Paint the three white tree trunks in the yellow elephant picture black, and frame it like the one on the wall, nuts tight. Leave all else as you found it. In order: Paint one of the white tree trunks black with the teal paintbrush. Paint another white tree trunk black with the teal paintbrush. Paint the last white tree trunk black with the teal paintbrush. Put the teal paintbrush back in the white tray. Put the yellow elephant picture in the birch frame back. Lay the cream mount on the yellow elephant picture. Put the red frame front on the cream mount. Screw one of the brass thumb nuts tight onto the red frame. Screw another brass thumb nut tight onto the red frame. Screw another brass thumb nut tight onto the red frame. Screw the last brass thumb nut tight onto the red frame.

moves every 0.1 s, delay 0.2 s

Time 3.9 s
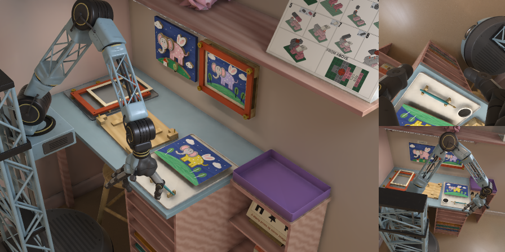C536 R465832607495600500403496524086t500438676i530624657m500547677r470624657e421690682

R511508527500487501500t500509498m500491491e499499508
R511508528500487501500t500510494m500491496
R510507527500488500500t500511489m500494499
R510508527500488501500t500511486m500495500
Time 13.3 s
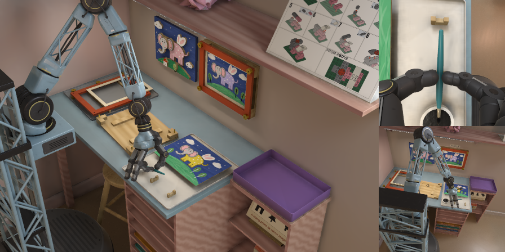C536 R470857666521589461422491437004t500483658i530615664m500510661r470615664e414697737

R510494525500475496500
R510496528499472496500
R511496528500471496500e493488480
R511496528500471496500e496489476
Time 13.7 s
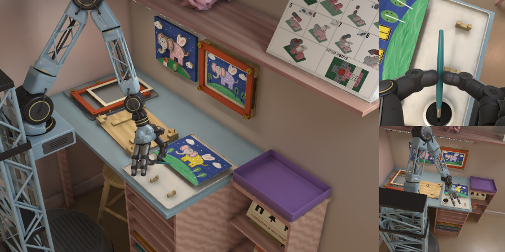C536 R474853675536588469445494417004t500483658i530615664m500510661r470615664e408691732

R511497528500472496500e500491473
R512497528501472496500e502492472
R512496527501471496500
R512496526502471496500
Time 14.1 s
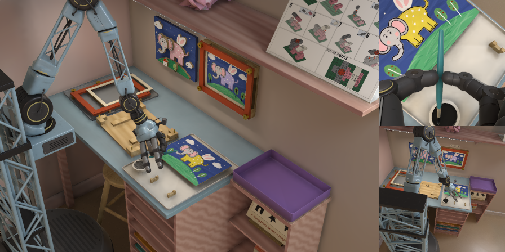C536 R479851688550585487484495401004t500483658i530615664m500510661r470615664e406687724

R512496526504471497500
R512497527504471497500e511499464
R513496526504471497500e512502470
R513497527504471498500e513504473
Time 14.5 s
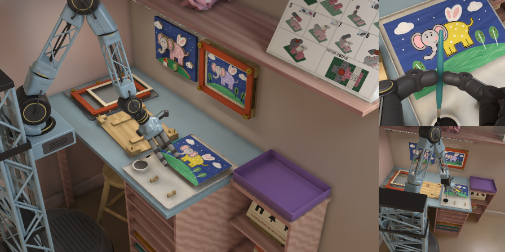C536 R484850701555583512526497404004t500483658i530615664m500510661r470615664e409684711

R514497526504471498500e515506476
R514497526504471498500e517509480
R513498526504473498500e518511486
R511503519503480499500
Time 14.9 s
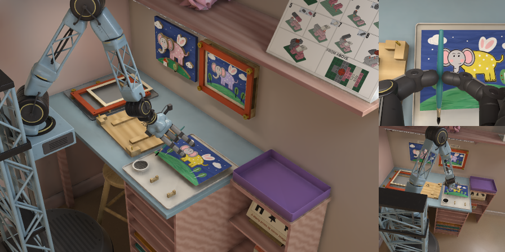C536 R489848714547580539564499423004t500483658i530615664m500510661r470615664e414686701

R508507512502488499500
R506506508
R504503506501499500500
R503501505
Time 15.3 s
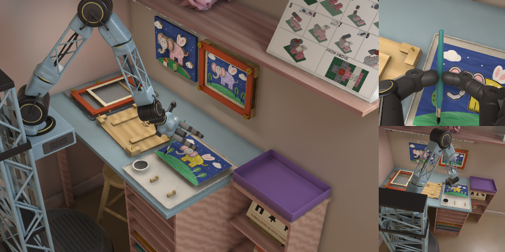C536 R493849722536577552582500443004t500483658i530615664m500510661r470615664e421690698

R503501504
R503500502
R501500501
hold
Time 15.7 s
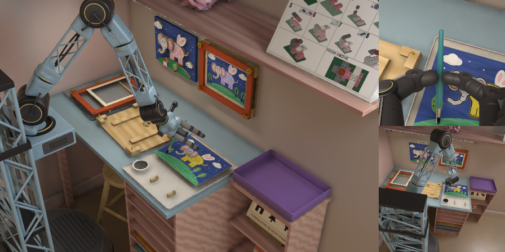C536 R494850724536577553582501443004t500483658i530615664m500510661r470615664e422691698

hold
R499501501
R498502501
R498503502
R499503503
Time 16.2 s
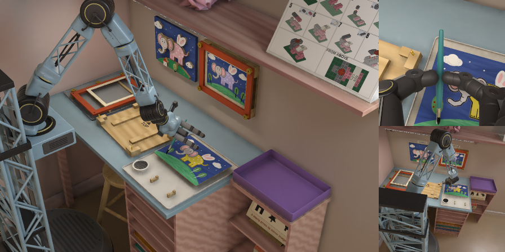C536 R494850725536577553582501443004t500483658i530615664m500510661r470615664e423692699

R501502504
R503501506
R504500507
R505500507
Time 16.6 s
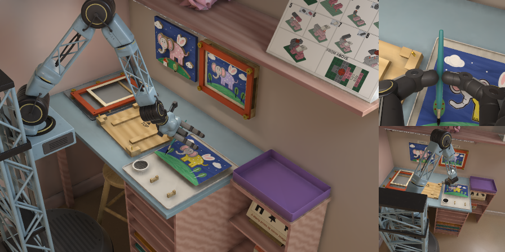C536 R494851726536577553582501443004t500483658i530615664m500510661r470615664e423692699

R505500506
R505501506
R504501507
R504501507
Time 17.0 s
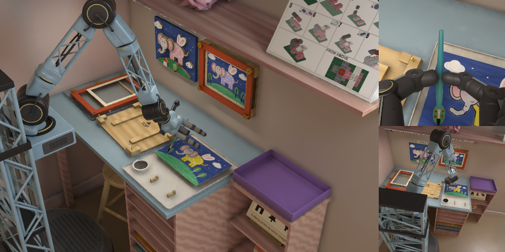C536 R496851729536577553582501443004t500483658i530615664m500510661r470615664e424693701

R505500507
R505500507
R505500508
R505500507
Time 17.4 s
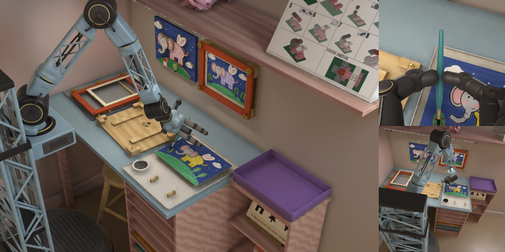C536 R498852732536577553582501443004t500483658i530615664m500510661r470615664e425694702

R505501507
R504500506
R503496504
R501491501
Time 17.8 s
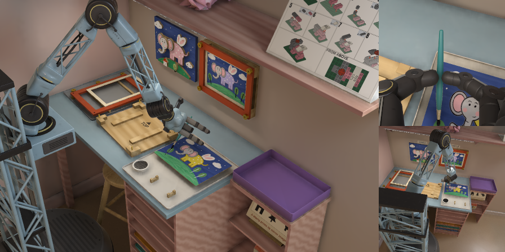C536 R500852735536577553582501443004t500483658i530615664m500510661r470615664e425695703

R501487497
R503485493500501500500
R510489477501504499500
R516495461501507499500
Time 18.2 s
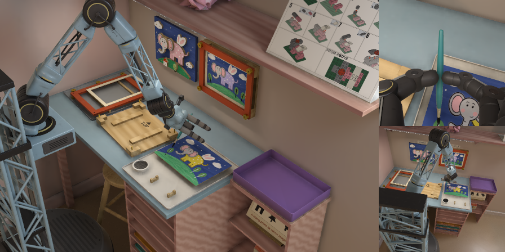C536 R501848735536577552582501442004t500483658i530615664m500510661r470615664e423693703

R519498453501508499500
R519498453501509499500
R519498453501509499500
R520499453501509499500
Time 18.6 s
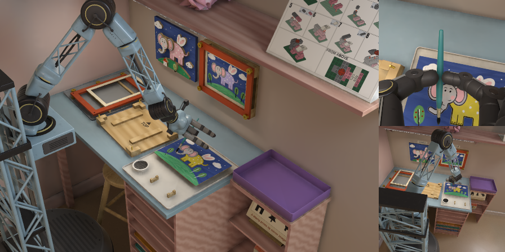C536 R508846719542576550576501435004t500483658i530615664m500510661r470615664e423692697

R519499453501509498500
R519498453501509498500
R518499455501508499500
R517501460501508499500
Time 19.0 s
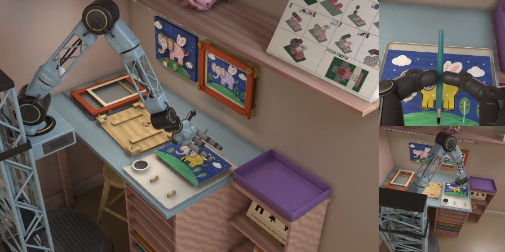C536 R517845699550574545566501425004t500483658i530615664m500510661r470615664e427694690

R512505476
R507509494500502499500
R505509503
R504504504
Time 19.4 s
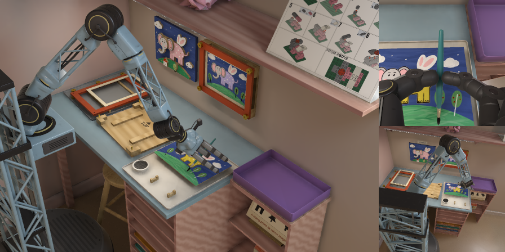C536 R524846685554573541560501420004t500483658i530615664m500510661r470615664e431698684

R504500503
R504500503
hold
R501500501
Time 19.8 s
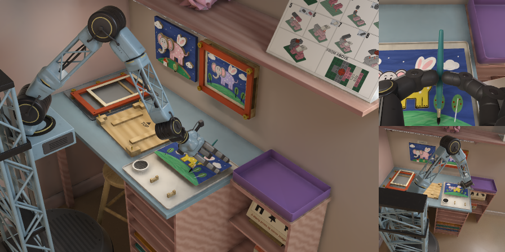C536 R526848687555573541559501419004t500483658i530615664m500510661r470615664e433700685

hold
hold
R500501500
R501502501
R502503502
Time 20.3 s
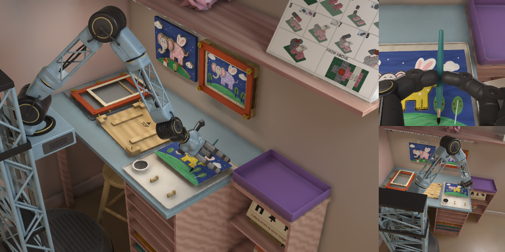C536 R526848687555573541559501419004t500483658i530615664m500510661r470615664e433700685

R502503502
R501503502
R501502502
R503501503
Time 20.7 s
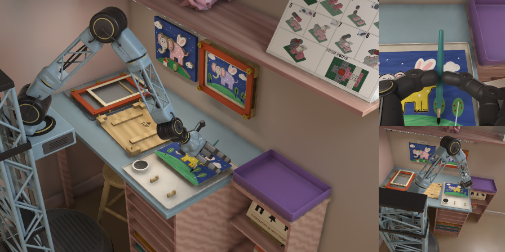C536 R527849688555573541559501419004t500483658i530615664m500510661r470615664e434701686

R505501504
R506501505
R507500505
R507500505
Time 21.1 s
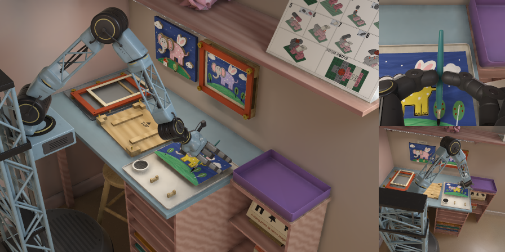C536 R528850689555573541559501419004t500483658i530615664m500510661r470615664e435702686

R506501505
R506501505e503503506
R506500505
R506500505
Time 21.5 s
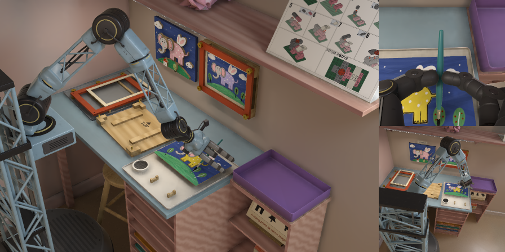C536 R531850691555573541559501419004t500483658i530615664m500510661r470615664e436703687

R507500504
R507500505
R506501505
R506501505
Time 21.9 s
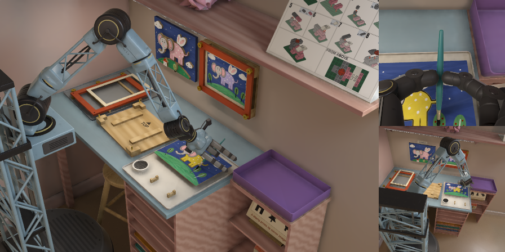C536 R534851693555573541559501419004t500483658i530615664m500510661r470615664e437704689

R506500504
R504496503
R501491501
R499486498
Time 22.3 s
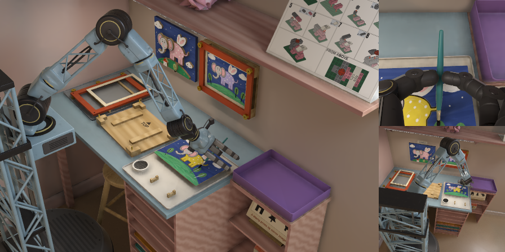C536 R537851695555573541559501419004t500483658i530615664m500510661r470615664e438705690

R497485493500502500500
R491489477500505500500
R484495461500508500500
R482499455501510499500
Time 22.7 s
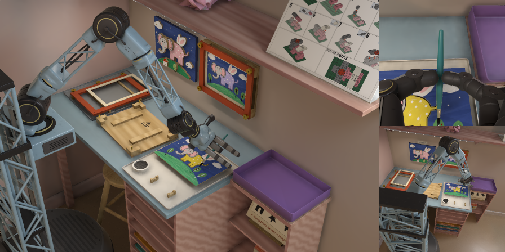C536 R537846694555573540558501419004t500483658i530615664m500510661r470615664e435702690

R484501460501509499500
R491506477500506500500
R499510492
R504509501
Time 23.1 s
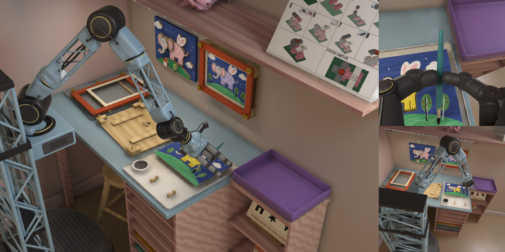C536 R530845677561572533547501412004t500483658i530615664m500510661r470615664e432699684

R505504503
R505500503
R505500503
hold
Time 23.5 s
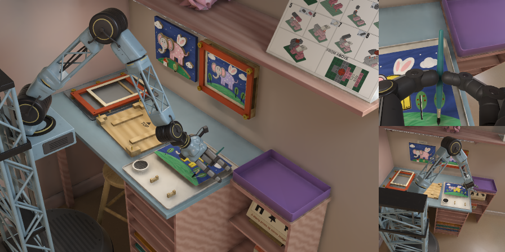C536 R531848676561572532545501411004t500483658i530615664m500510661r470615664e434701684

R501500500
hold
hold
R501501501
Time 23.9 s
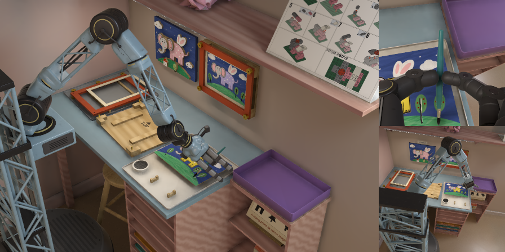C536 R533848676561572532545501411004t500483658i530615664m500510661r470615664e435702684

R503503501
R504504501
R504504501
R504502502
R506501504
